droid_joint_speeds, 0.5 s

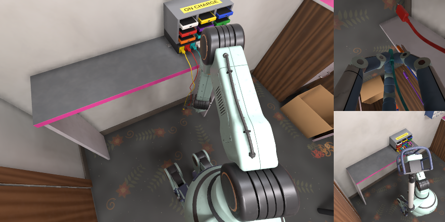R joints 19 59 113 19 -28 9, 401 -221 528, 31 -33 -89, 62 -64 45, 3, tips 0 -5 146, 7 10 146, -10 6 147. Torso joints 158. Base. Head -25 62. Camera 40 183 1389, 43 -20 -88, -42 -91 0

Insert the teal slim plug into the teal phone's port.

[0.10, -0.46, 0.26, -0.04, 0.40, 0.00, 1.00, 0.000, 0.000, 0.000, 0.000, 0.000, 0.000, 0.000, 0.000, 0.000, 0.000, 0.000, 0.000, 0.000, 0.00, 0.00]
